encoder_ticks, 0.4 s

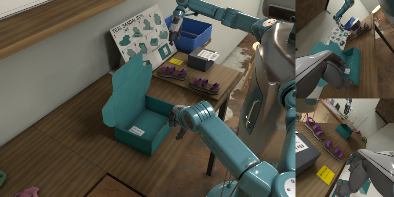R joints 64 65 -40 55 105 -95 -81, 472 -505 124, 1 2 -100, 35 94 2, 36, tips 15 12 112, 15 82 113, 6 43 74. L joints 74 76 -64 128 98 -52 -25, 408 212 172, 20 -8 -98, -32 93 -15, 40, tips 15 -19 125, 21 -74 126, 4 -74 125. Torso joints 340. Base. Camera 392 898 853, 13 -77 -62, -99 -16 -1
2781,2786,1594,2679,3248,965,1123,36,15,12,112,15,82,113,6,43,74,2896,2914,1319,3507,3161,1461,1764,40,15,-19,125,21,-74,126,4,-74,125,340,0,0,2048

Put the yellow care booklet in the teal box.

2786,2771,1587,2647,3227,965,1099,36,15,12,111,15,81,113,6,43,73,2895,2914,1319,3507,3161,1461,1763,40,15,-19,125,21,-75,125,4,-74,125,340,0,0,2048
